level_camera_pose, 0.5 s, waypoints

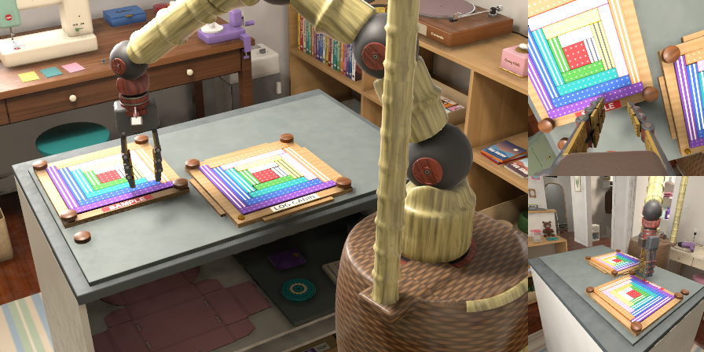R -301 838 1482, 0 100 0, 97 0 22, 46. Base. Camera 920, -2 50 87, 100 3 0
R425709621500600500597500522046 B500500500

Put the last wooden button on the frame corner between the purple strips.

R397713584500600500597500523046
